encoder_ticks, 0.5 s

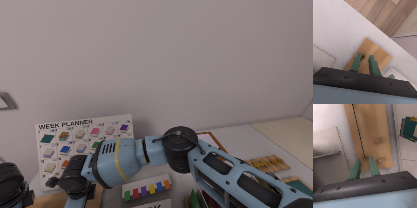R joints 100 -10 -101 71 83 -65 0, 433 177 55, 2 22 -97, 99 -12 -1, 24. L joints 115 54 -121 101 81 -75 155, 458 373 48, -7 21 -97, 96 27 -1, 23. Torso joints 453. Base. Camera 172 -28 595, 83 -27 -49, -31 -95 0
3188,1930,897,2855,2996,1308,2048,24,3360,2666,675,3200,2973,1199,3808,23,453,0,0,2048

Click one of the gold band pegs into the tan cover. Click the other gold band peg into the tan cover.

3169,1931,889,2846,2981,1326,2044,24,3342,2659,674,3194,2963,1212,3816,23,453,0,0,2048
